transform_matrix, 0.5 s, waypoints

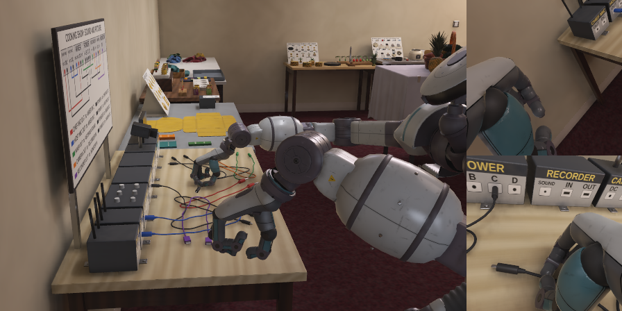R 834 -604 -1, 16 30 -94, 88 -47 0, 0, tips 24 49 133, 28 64 135, 9 56 78. L 783 381 232, 0 0 -100, -93 37 0, 6, tips 24 -39 133, 26 -77 135, 9 -54 93. Base. Camera 871 1211 702, -8 -95 -30, -100 9 0
right matrix: 0.444 0.882 0.160 0.834 0.830 -0.472 0.297 -0.604 0.338 0.001 -0.941 -0.001; gripper: 0.000; thumb: 0.024 0.049 0.133; index: 0.028 0.064 0.135; middle: 0.009 0.056 0.078
left matrix: -0.372 -0.928 0.000 0.783 -0.928 0.372 0.001 0.381 -0.001 0.000 -1.000 0.232; gripper: 0.006; thumb: 0.024 -0.039 0.133; index: 0.026 -0.077 0.135; middle: 0.009 -0.054 0.093
base: 0.000 0.000 0.000

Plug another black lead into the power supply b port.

right gripper: 0.025; thumb: 0.024 0.025 0.134; index: 0.024 0.090 0.135; middle: 0.009 0.054 0.093
